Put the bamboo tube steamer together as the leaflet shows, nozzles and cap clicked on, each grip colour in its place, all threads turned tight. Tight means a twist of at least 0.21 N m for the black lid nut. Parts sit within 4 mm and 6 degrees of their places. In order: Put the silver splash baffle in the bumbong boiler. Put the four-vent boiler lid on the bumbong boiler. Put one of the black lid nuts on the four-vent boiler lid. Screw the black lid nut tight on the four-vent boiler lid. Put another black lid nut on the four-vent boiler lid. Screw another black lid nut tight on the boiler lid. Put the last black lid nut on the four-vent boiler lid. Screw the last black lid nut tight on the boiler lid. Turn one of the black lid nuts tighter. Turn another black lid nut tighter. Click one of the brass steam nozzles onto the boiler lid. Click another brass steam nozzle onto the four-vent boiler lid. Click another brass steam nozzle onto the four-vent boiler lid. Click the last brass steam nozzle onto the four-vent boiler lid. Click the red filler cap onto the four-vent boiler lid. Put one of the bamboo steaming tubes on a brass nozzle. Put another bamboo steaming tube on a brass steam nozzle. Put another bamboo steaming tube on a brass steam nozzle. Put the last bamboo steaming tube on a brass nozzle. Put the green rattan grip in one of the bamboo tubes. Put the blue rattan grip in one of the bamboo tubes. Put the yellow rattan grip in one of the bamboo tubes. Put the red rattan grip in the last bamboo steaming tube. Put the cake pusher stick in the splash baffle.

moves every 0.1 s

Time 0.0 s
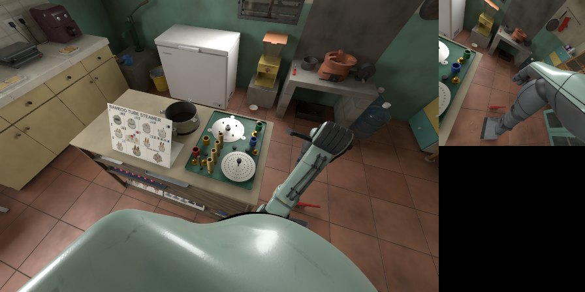C554 R587641345500600500562500578115t519487648i527625649m505626650r484626645e540655282 E538554

hold
B500500498
B500500494
B500500489
B500500483
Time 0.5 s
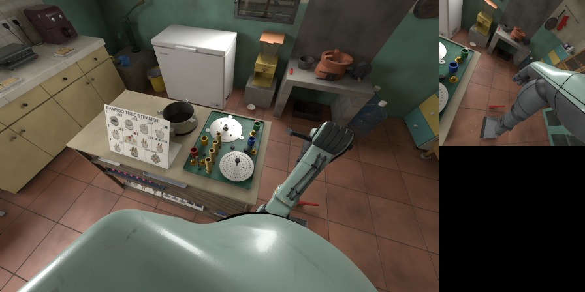C554 R587641345500600500562500578115t519487648i527625649m505626650r484626645e540655282 E538554

B500500477
R501500499 B500500472
B500500467
B500500463
B500500458
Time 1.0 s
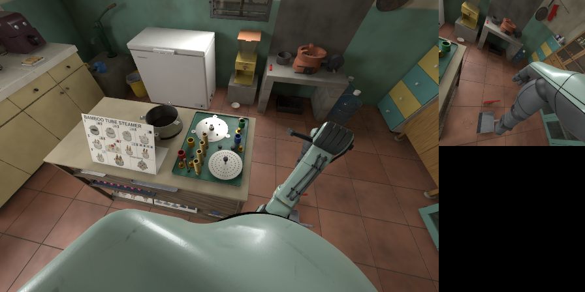C554 R587641345500600500562500578115t519487648i527625649m505626650r484626645e539655282 E538554

B500500453
B500500449
B500500446
B500500442
B500500439
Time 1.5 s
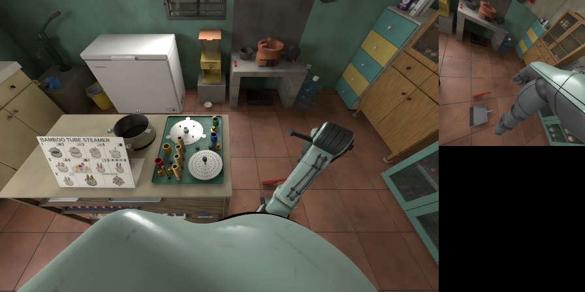C554 R587641345500600500562500578115t519487648i527625649m505626650r484626645e539655283 E538554

B500500437
R501500499 B500500436
B500500434
B500500432
B500500431
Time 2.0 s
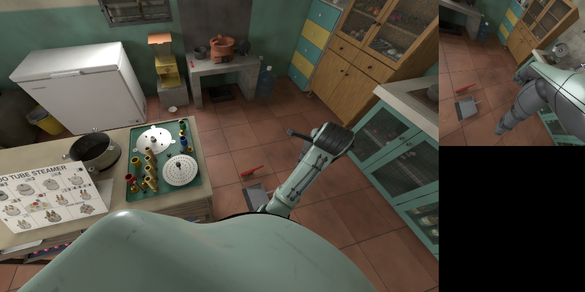C554 R587641345500600500562500578115t519487648i527625649m505626650r484626645e539655283 E538554

B500500431
B500500431
B500500432
B500500434
B500500435
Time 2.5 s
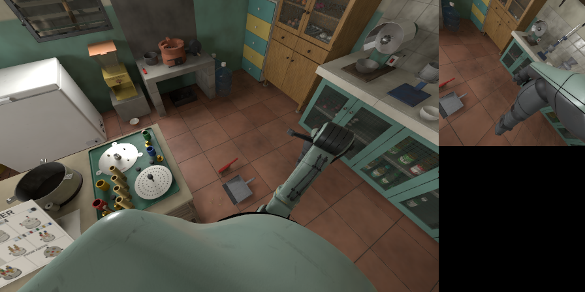C554 R587641345500600500562500578115t519487648i527625649m505626650r484626645e539655283 E538554

B500500437
B500500439
B500500441
B500500445
B500500449
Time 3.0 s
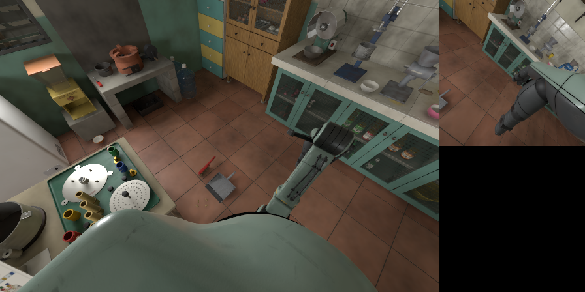C554 R587641345500600500562500578115t519487648i527625649m505626650r484626645e539655282 E538554

R499499501 B500500452
B500500456
B500500461
B500500466
B500500472
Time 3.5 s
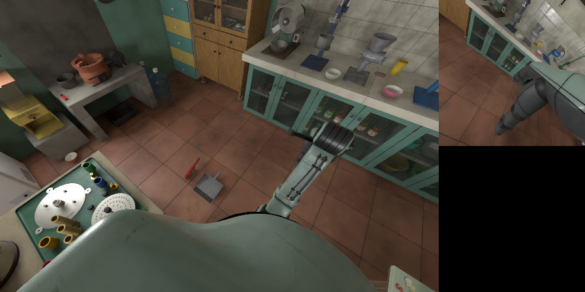C554 R587641345500600500562500578115t519487648i527625649m505626650r484626645e540654282 E538554

R499500500 B500500477
B500500482
R499500501 B500500487
B500500492
B501500497
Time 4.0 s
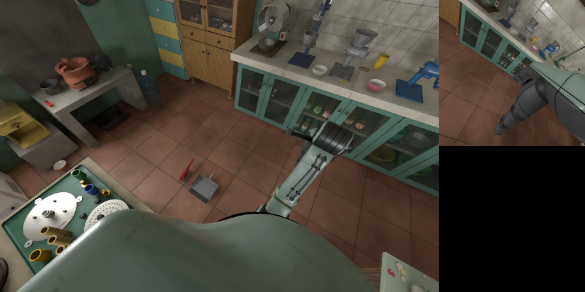C554 R587641345500600500562500578115t519487648i527625649m505626650r484626645e540654282 E538554

B505500500
B512500501
B520500501
B528500501
B534500500
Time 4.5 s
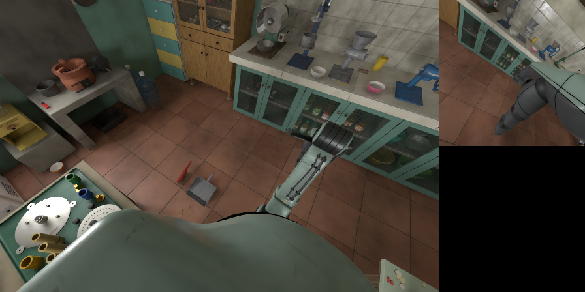C554 R587641346500600500562500578115t519487648i527625649m505626650r484626645e539655280 E538554

B540500500
B546500500
B550500500
B554500500
B558500500
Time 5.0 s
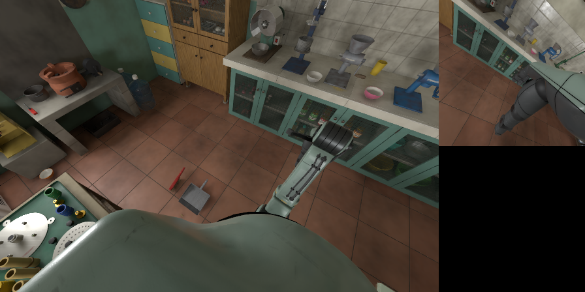C554 R587641345500600500562500578115t519487648i527625649m505626650r484626645e538655279 E538554

B561500501
B562500501
B563500500
B562500500
B561500500
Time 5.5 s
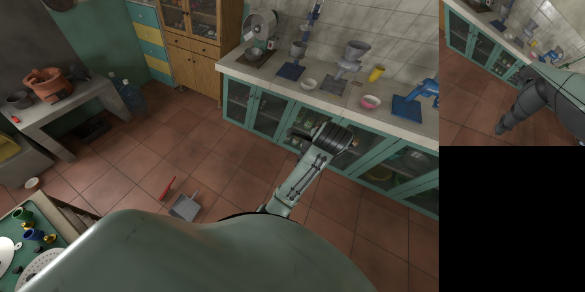C554 R587641345500600500562500578115t519487648i527625649m505626650r484626645e538654279 E538554

B560500500
B557500500
B553500500
B548500500
B543500500
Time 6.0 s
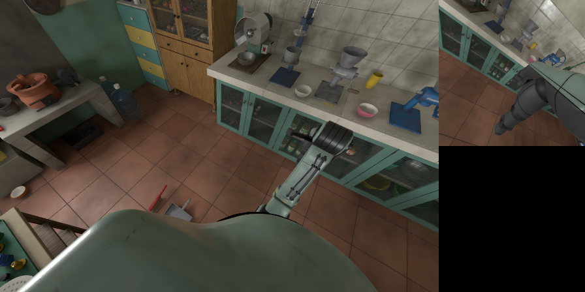C554 R587641345500600500562500578115t519487648i527625649m505626650r484626645e538654280 E538554

B537500500
B531500500
B524500500
B517500500
B510500500
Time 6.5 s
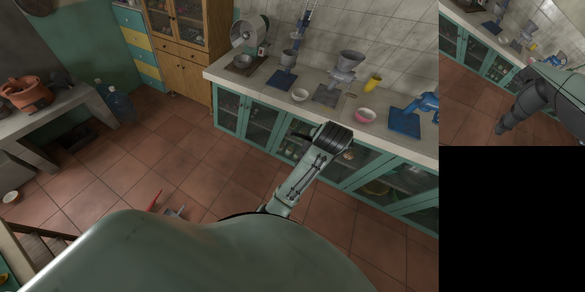C554 R587641345500600500562500578115t519487648i527625649m505626650r484626645e539654281 E538554

hold
B502500502
B505500505
B509500507
B512500509
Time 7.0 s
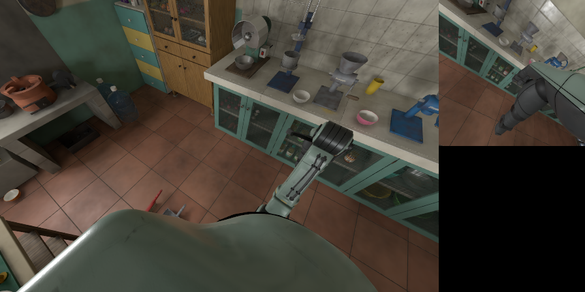C554 R587641346500600500562500578115t519487648i527625649m505626650r484626645e540655281 E538554

B515500512
B518500515
B522500517
B525501519
B528501522
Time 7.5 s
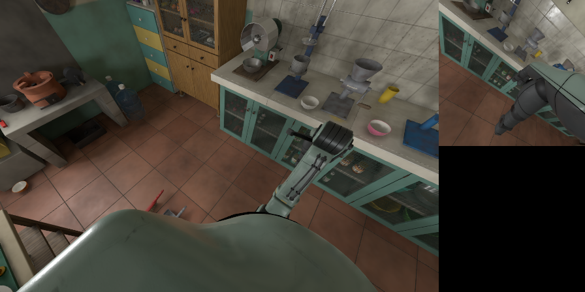C554 R587641346500600500562500578115t519487648i527625649m505626650r484626645e540655280 E538554

R500501501 B531501523
B533501524
B536501527
B539501529
B542501531
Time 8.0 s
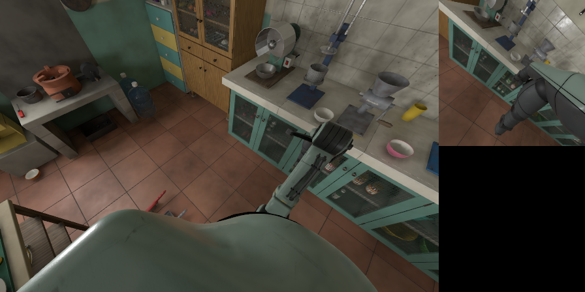C554 R587641346500600500562500578115t519487648i527625649m505626650r484626645e539655280 E538554

B545502534
B546502536
R499500501 B548502536
B551502537
R500500501 B554502540
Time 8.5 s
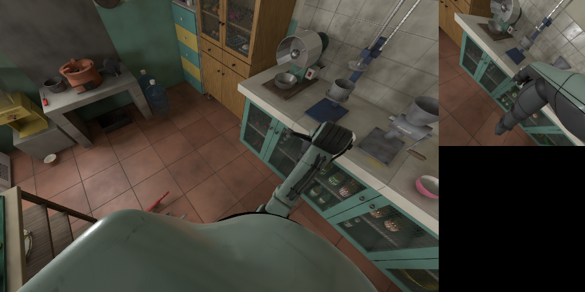C554 R587641346500600500562500578115t519487648i527625649m505626650r484626645e539655279 E538554

B555502541
B557502543
B559503545
B560503546
B561503545
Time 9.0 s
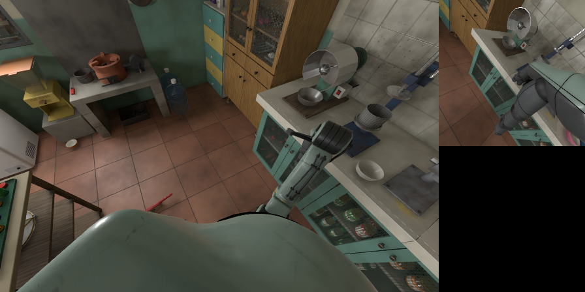C554 R587641346500600500562500578115t519487648i527625649m505626650r484626645e539655279 E538554

B562503546
B564503548
B565503548
B566503550
B566503550
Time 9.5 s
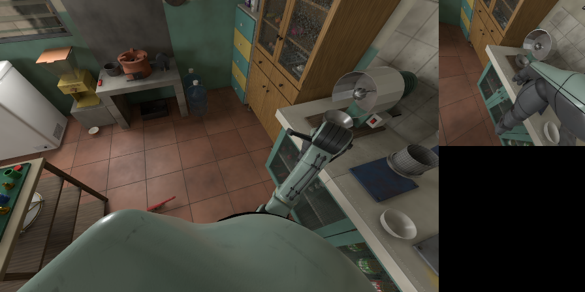C554 R587641346500600500562500578115t519487648i527625649m505626650r484626645e539654278 E538554

B566504550
B567504551
B567504549
B567503549
B567503549
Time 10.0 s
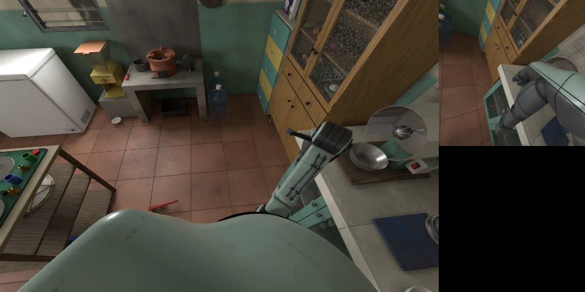C554 R587641346500600500562500578115t519487648i527625649m505626650r484626645e538654278 E538554

B567504551
B567504551
B565503548
B564503547
B563503548
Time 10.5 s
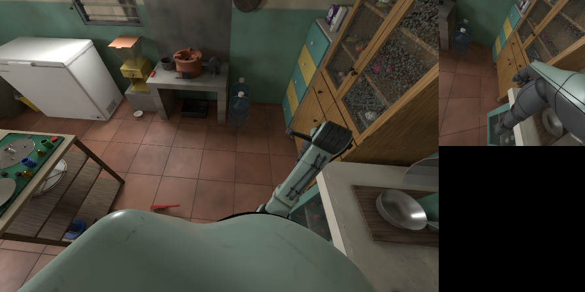C554 R587641346500600500562500578115t519487648i527625649m505626650r484626645e539654278 E538554

B563503547
B562503545
B560503544
B558503543
B557503541
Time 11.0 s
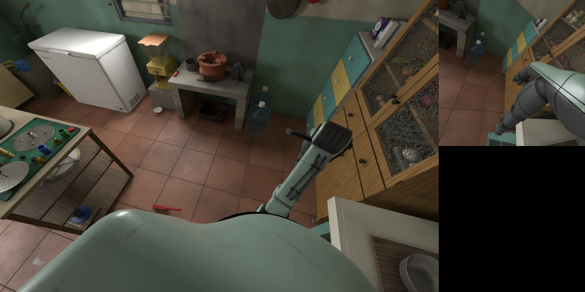C554 R587641346500600500562500578115t519487648i527625649m505626650r484626645e539654279 E538554

B556502539
B553502538
B551502537
B549502536
B547502533
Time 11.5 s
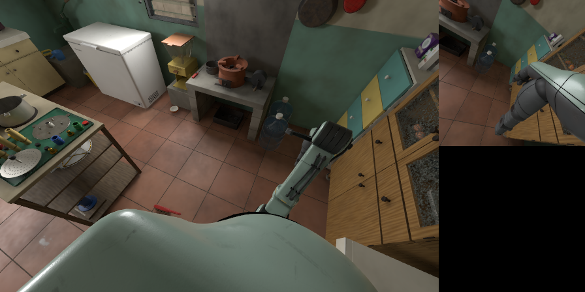C554 R587641346500600500562500578115t519487648i527625649m505626650r484626645e539654279 E538554

B544502531
B542501529
B539501526
B536501526
B533501524
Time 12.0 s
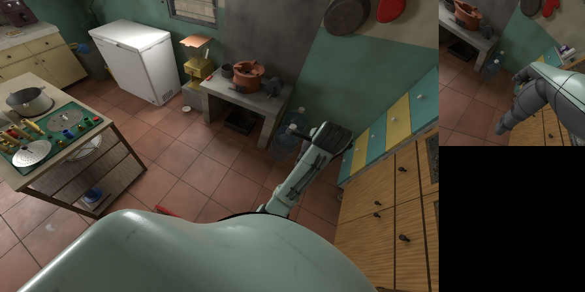C554 R587641346500600500562500578115t519487648i527625649m505626650r484626645e539654280 E538554

B531501521
B528501518
R501500499 B525500516
B522500514
B519500513
